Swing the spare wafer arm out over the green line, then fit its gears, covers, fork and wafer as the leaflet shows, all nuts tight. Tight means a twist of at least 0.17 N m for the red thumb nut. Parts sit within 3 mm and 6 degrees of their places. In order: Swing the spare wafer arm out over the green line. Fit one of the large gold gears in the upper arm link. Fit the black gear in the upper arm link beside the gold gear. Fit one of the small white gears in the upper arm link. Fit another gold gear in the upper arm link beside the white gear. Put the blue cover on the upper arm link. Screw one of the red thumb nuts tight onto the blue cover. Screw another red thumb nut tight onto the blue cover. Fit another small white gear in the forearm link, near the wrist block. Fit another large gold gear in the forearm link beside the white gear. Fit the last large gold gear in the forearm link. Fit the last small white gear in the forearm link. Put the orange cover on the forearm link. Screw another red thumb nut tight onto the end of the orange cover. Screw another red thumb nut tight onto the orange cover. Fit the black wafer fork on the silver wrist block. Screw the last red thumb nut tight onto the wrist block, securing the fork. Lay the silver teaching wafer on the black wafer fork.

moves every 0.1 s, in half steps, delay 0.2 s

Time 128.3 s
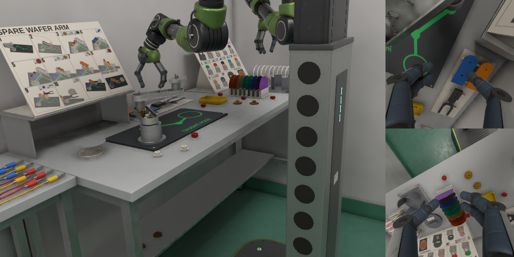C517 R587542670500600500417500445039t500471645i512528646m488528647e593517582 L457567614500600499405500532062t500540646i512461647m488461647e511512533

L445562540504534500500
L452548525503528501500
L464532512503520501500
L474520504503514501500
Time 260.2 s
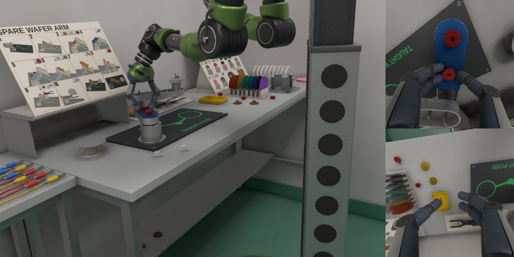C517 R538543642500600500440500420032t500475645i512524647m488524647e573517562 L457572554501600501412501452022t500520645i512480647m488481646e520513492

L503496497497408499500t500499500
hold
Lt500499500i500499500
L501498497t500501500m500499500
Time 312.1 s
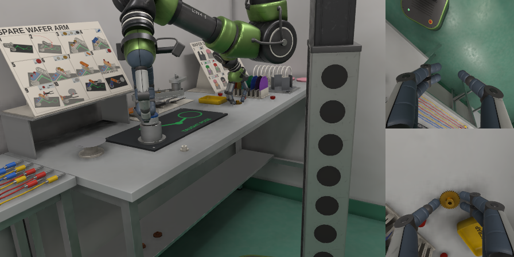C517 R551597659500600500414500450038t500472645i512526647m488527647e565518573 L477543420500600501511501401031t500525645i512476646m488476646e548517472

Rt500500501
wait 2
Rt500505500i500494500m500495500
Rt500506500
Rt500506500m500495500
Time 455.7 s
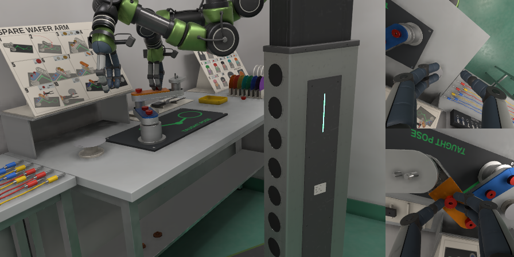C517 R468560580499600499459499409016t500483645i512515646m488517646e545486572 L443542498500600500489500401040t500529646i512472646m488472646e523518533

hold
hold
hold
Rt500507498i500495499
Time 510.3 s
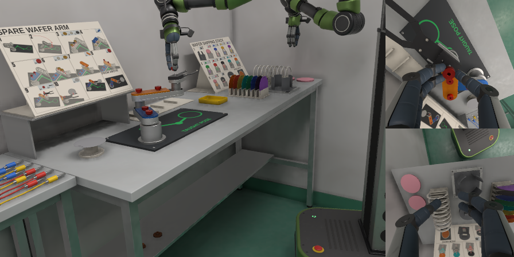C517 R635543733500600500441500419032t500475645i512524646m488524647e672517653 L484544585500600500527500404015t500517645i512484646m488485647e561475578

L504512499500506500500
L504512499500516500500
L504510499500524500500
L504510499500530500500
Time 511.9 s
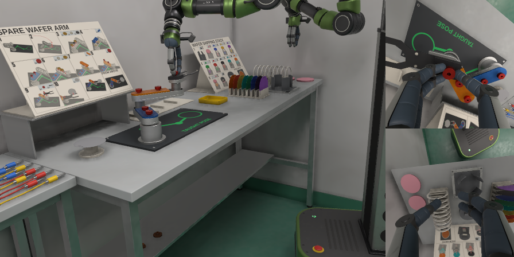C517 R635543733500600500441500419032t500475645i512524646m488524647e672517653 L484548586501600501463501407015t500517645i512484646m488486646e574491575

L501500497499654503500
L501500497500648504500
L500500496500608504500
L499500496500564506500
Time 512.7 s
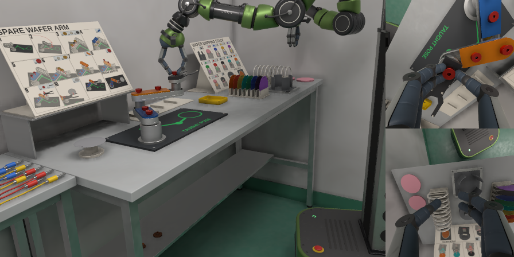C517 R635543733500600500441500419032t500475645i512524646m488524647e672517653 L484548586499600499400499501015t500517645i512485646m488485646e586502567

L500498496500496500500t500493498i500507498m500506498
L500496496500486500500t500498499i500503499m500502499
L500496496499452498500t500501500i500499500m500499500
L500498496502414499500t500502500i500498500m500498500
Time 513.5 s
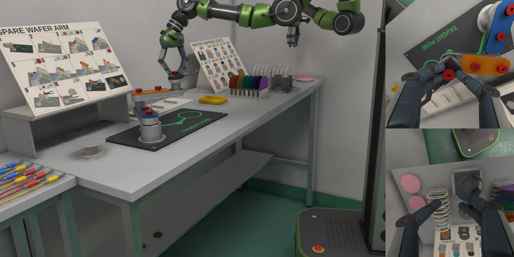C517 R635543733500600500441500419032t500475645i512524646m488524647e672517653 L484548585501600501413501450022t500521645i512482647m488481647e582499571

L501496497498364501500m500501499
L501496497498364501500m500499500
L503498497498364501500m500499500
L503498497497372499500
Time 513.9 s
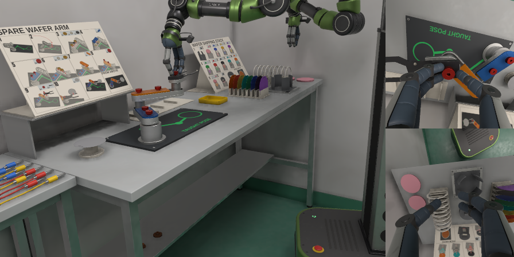C517 R635543733500600500441500419032t500475645i512524646m488524647e672517653 L484548585500600501470501405022t500521645i512481647m488481646e572489576

L505498496497406499500
L507496495497446499500
hold
hold
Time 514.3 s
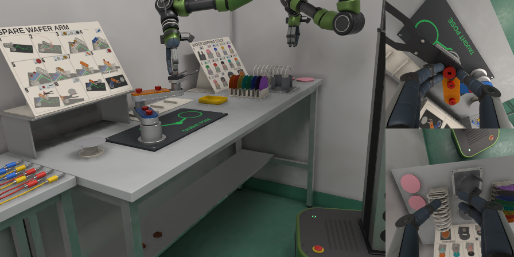C517 R635543733500600500441500419032t500475645i512524646m488524647e672517653 L484548585500600500526500403023t500521645i512481647m488481647e561475579

L504496499
hold
hold
hold
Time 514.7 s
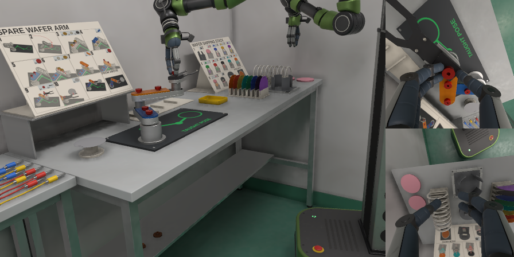C517 R635543733500600500441500419032t500475645i512524646m488524647e672517653 L484548585500600500529500404023t500521645i512481647m488481647e560474579

hold
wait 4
L504498500t500495500i500506500m500505500
hold
Lt500495500i500502500m500505500
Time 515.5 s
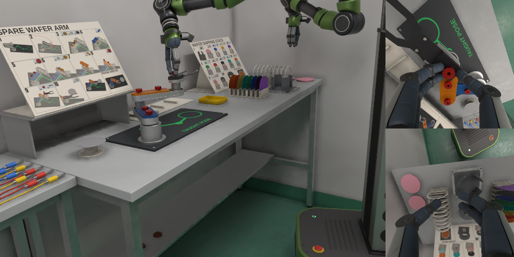C517 R635543733500600500441500419032t500475645i512524646m488524647e672517653 L484548585500600500529500404021t500520645i512481647m488481647e560473579

Lt500501500i500500499m500505500
Lt500497499i500504499m500502500
Lt500493497i500508498m500504498
Lt500490496i500509497m500505497
Li500508498
L504498499500522500500t500491497m500505498
L502496499500562500500
L502496499500600500500i500508497
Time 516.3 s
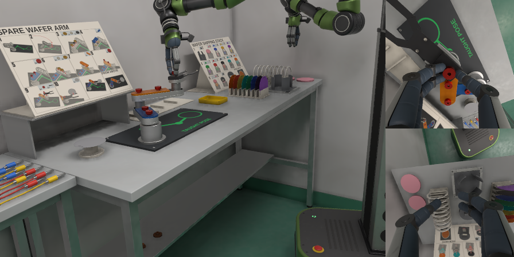C517 R635543733500600500441500419032t500475645i512524646m488524647e672517653 L484548586500600500529500404016t500517645i512484647m488485646e561474579

L502496499501624502500
L502496499499634503500t500490497i500509497m500506498
L502496499499636503500t500489496m500507498
L502496499499638503500i500510497
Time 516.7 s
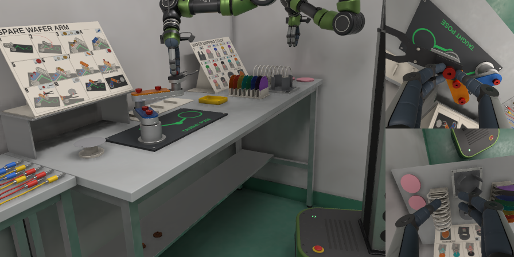C517 R635543733500600500441500419032t500475645i512524646m488524647e672517653 L484548586501600501478501402016t500518645i512484647m488485646e572489576

L502494499499638503500
L502494499499638503500
L502494499499638503500i500510496
L502494499500614504500m500507497
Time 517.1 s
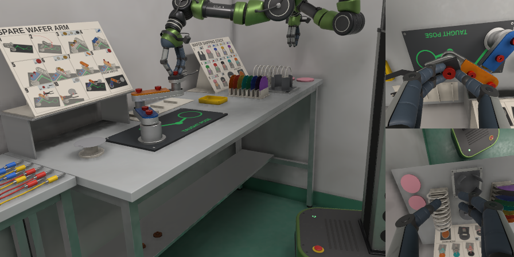C517 R635543733500600500441500419032t500475645i512524646m488524647e672517653 L484548586501600501417501444015t500518645i512484647m488486646e582499571

L502494499500574504500
hold
hold
hold
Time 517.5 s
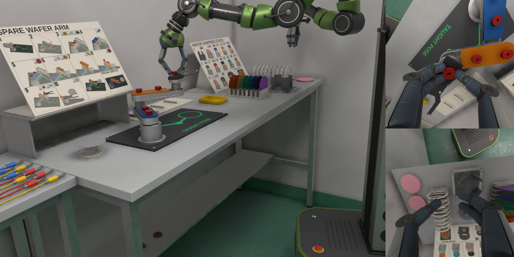C517 R635543733500600500441500419032t500475645i512524646m488524647e672517653 L484548586500600500400500498015t500517645i512484647m488486646e586502568

hold
hold
L501494497500496500500t500495498i500505498m500504498
L503492497500486500500t500501500i500501500m500501500
L503492497500452500500t500502500i500499500m500499500
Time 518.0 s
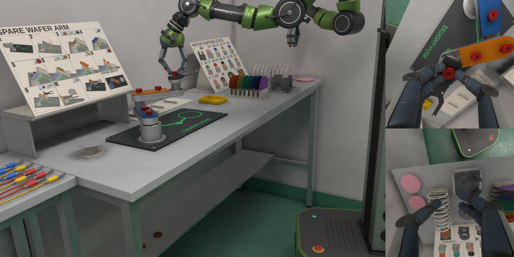C517 R635543733500600500441500419032t500475645i512524646m488524647e672517653 L484548586500600500400500501015t500517645i512483647m488485646e586502568

L503494497500416500500t500503500i500498500m500498500
L503498497500386500500i500497500m500498500
L503500497500372500500
L501498497498366501500t500501500
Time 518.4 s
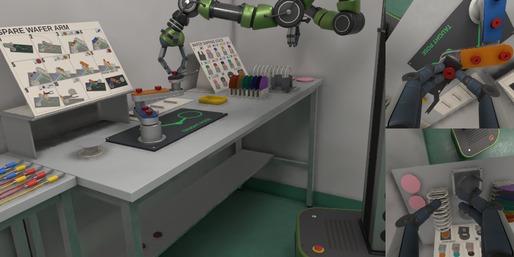C517 R635543733500600500441500419032t500475645i512524646m488524647e672517653 L484547586500600500404500474021t500520645i512482647m488483647e584500570

L501498497498366501500
L501496497498364501500i500499500m500498500
L503496497498364501500t500499500i500500499
L503498497498364501500
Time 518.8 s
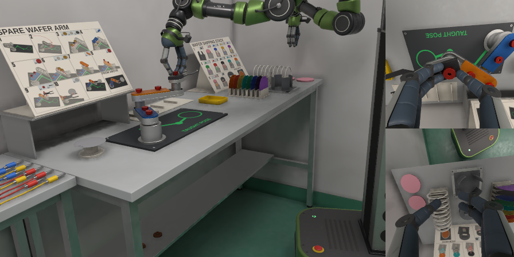C517 R635543733500600500441500419032t500475645i512524646m488524647e672517653 L484547586501600501445501417023t500521645i512480648m488482647e575492575

L506498498498372501500
L505498496497406499500t500501500
L505496496497446499500t500501500
hold
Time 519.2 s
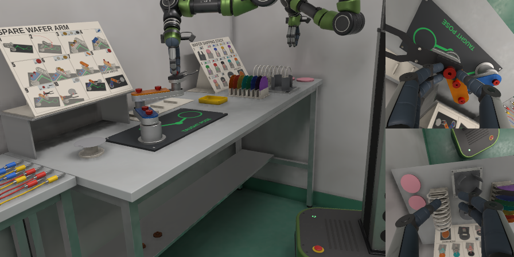C517 R635543733500600500441500419032t500475645i512524646m488524647e672517653 L484548586499600501514501401023t500521645i512480647m488480647e563478578

hold
Lt500499500
hold
Lt500496500i500504500m500505500
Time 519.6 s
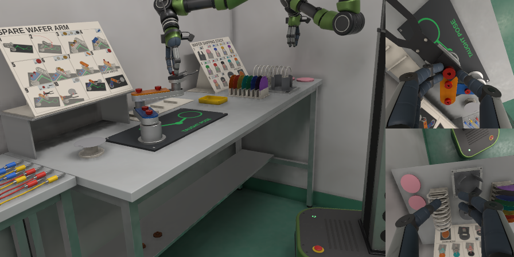C517 R635543733500600500441500419032t500475645i512524646m488524647e672517653 L484547586500600500529500404024t500522645i512480647m488480647e561474579

Lt500495500i500505500m500506500
Lt500495500i500505500m500506500
L504498499t500499500i500501500m500502500
Lt500495498i500503499m500504498
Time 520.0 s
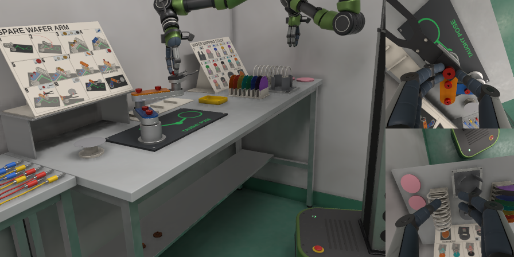C517 R635543733500600500441500419032t500475645i512524646m488524647e672517653 L484547586500600500529500404018t500518646i512483647m488484647e561474579

Lt500491496i500506497m500507497
L504498499500506500500t500489495i500508497m500509496
L502498499500542500500t500493497i500505498m500506498
L502498499500582500500
L502498499500614500500
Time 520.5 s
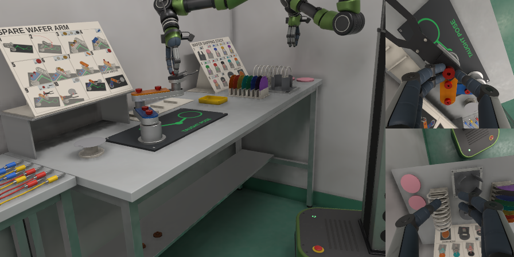C517 R635543733500600500441500419032t500475645i512524646m488524647e672517653 L484548586500600500524500403016t500517645i512484646m488485647e562476578

L503498497501630502500t500492497i500506498
L503498497499636503500t500491497m500506498
L503498497499638503500t500490496i500507497m500507497
L501498497499638503500
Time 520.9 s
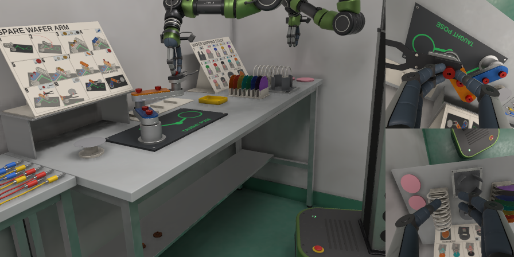C517 R635543733500600500441500419032t500475645i512524646m488524647e672517653 L484548586501600501460501408016t500517645i512484646m488485647e573491576

L501498497499638503500i500507498
L501498497499638503500t500490497
L501498497501630502500
L501498497501596504500
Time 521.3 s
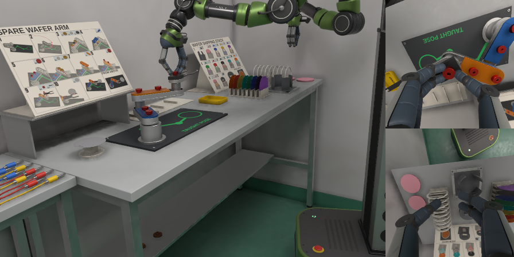C517 R635543733500600500441500419032t500475645i512524646m488524647e672517653 L484548586501600500408501461015t500517645i512484646m488485646e583500571

L500498496501556504500
L500498496
hold
hold
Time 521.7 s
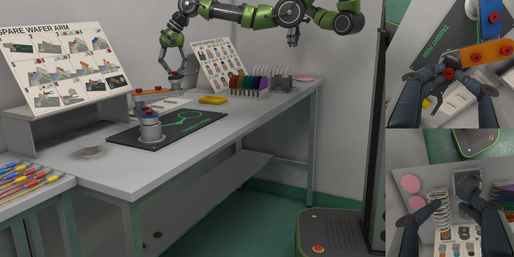C517 R635543733500600500441500419032t500475645i512524646m488524647e672517653 L484548586500600500400500501015t500517645i512484646m488484646e585502567

hold
L501496497500496500500t500493498i500506498m500506498
L501496497499484498500t500498499i500502499m500502499
L503496497499450498500t500501500i500499500m500499500
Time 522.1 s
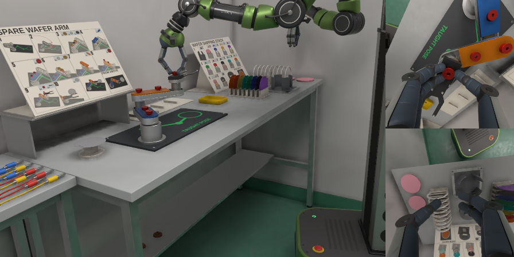C517 R635543733500600500441500419032t500475645i512524646m488524647e672517653 L484548586500600500400500502016t500517645i512484646m488484646e586502567

L503496497501414497500t500502500i500498500m500498500
L503496497500386500500t500502500i500498500
L501498497501372502500
L502498499499366503500
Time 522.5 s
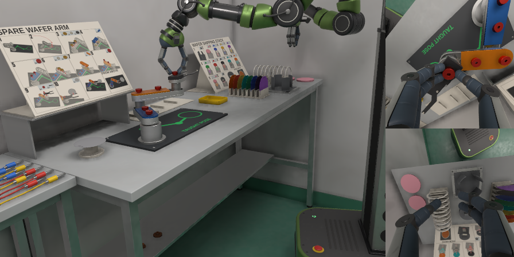C517 R635543733500600500441500419032t500475645i512524646m488524647e672517653 L484548585501600501406501466020t500519645i512482646m488482647e583500570

L501498497498364501500
L502496499498364501500t500499500
L501496497498364501500t500500499m500499500
L501498497497364499500t500500499
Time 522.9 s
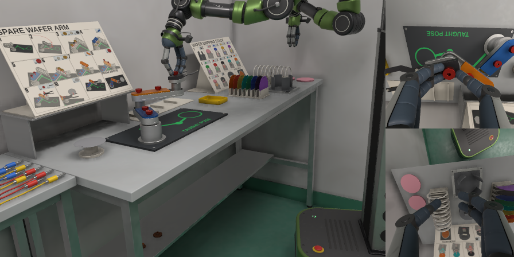C517 R635543733500600500441500419032t500475645i512524646m488524647e672517653 L484548586501600501453502412021t500520645i512481646m488481647e575492575

L503498497497372499500t500501500
L505496496497406499500t500500501
L507496495497446499500
hold
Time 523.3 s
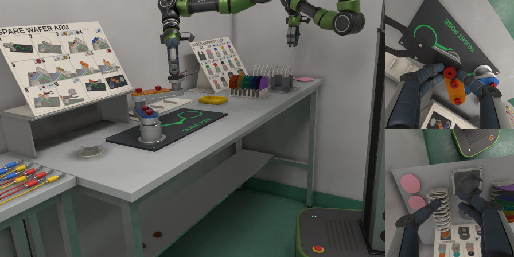C517 R635543733500600500441500419032t500475645i512524646m488524647e672517653 L484548586500600501519501402022t500521645i512481646m488481647e562477578

hold
L504496499500498500500i500499500
L504498499
Lt500501500
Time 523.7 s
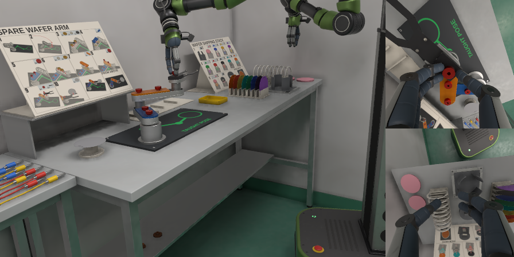C517 R635543733500600500441500419032t500475645i512524646m488524647e672517653 L484548585500600500529500404022t500520645i512481647m488481647e560474579

Lt500496500i500504500m500504500
Lt500495500i500505500m500505500
Lt500495500i500505500m500505500
Lt500501500i500500499m500505500
Lt500496499i500503499m500502499
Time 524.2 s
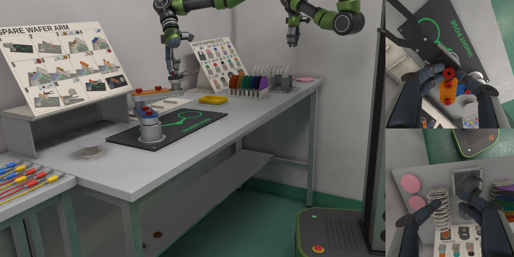C517 R635543733500600500441500419032t500475645i512524646m488524647e672517653 L484548585500600500529500404018t500518646i512482647m488484647e560474579

Lt500492497i500506498m500505498
Lt500489496i500508498m500506497
Lt500491497i500506498
L504498499500506500500i500507498
L502498499500542500500
L502498499500582500500m500506498
L502498499500616500500t500491497
L502498499500630500500t500490496i500508498m500507498
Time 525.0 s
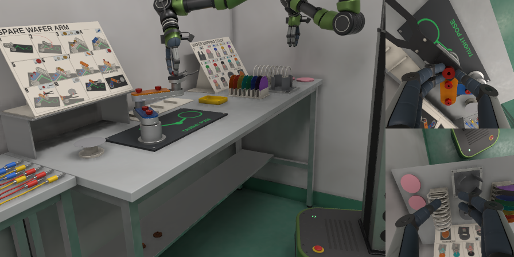C517 R635543733500600500441500419032t500475645i512524646m488524647e672517653 L484548585501600500519500402016t500517646i512483647m488485646e564479578

L501498497499636503500t500489495i500509497
L502498499499638503500m500508497
L502498499499640503500t500489496
L502498499499640503500
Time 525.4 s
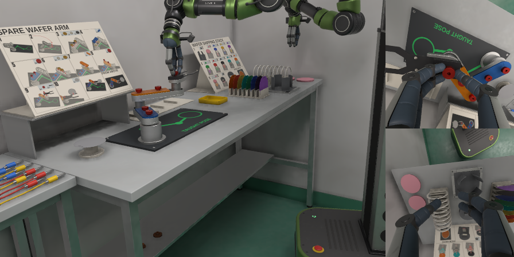C517 R635543733500600500441500419032t500475645i512524646m488524647e672517653 L484548586501600501452502412015t500516645i512483647m488485646e576493575

L502498499499638503500
L499496498500632504500
L499496498500596504500
L499496498501556504500
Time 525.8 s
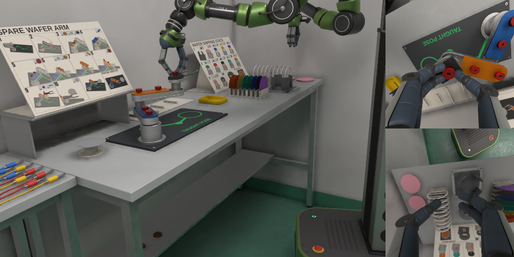C517 R635543733500600500441500419032t500475645i512524646m488524647e672517653 L484548586502600500405502469015t500517645i512484646m488485646e584500570

hold
hold
hold
hold
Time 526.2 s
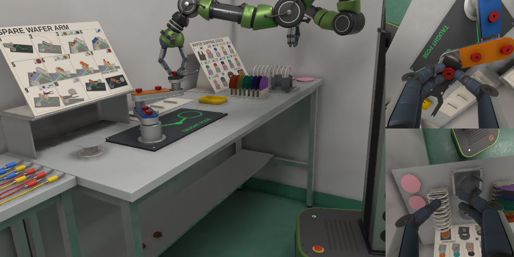C517 R635543733500600500441500419032t500475645i512524646m488524647e672517653 L484548586500600499400500501015t500516645i512483647m488485646e585502568

L500496496501496502500t500492497i500507498m500506498
L500494496501486502500t500497499i500503499m500502499
L503494497500452500500t500501500i500499500m500499500
L503496497502414499500t500502500i500498500m500498500
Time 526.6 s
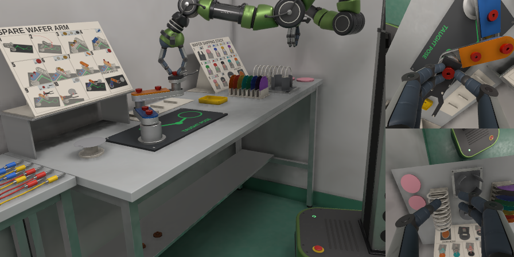C517 R635543733500600500441500419032t500475645i512524646m488524647e672517653 L483548586500600500400500500016t500516645i512483647m488484646e585502568

L503496497500386500500t500502500i500497500m500498500
L501496497500372500500
L501496497499366503500i500499500
L501496497499364503500
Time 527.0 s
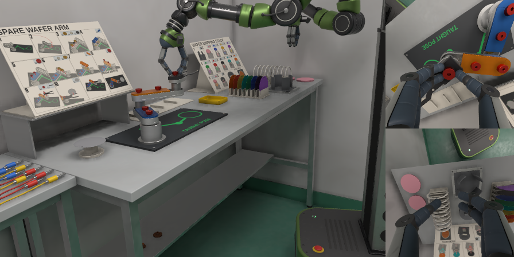C517 R635543733500600500441500419032t500475645i512524646m488524647e672517653 L484548586501600501413501450021t500519645i512480647m488481647e582499571

L501498497496364501500
L501496497498364501500
L501498497498364501500
L504498499498372501500
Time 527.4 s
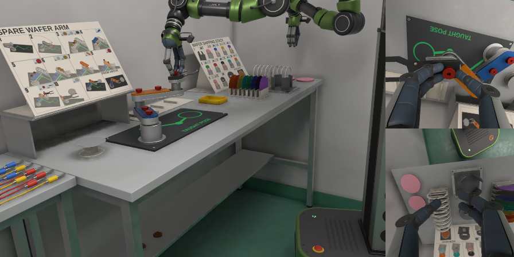C517 R635543733500600500441500419032t500475645i512524646m488524647e672517653 L484548586500600501470501405022t500519645i512480647m488481647e572489576

L505498496497406499500
hold
hold
hold
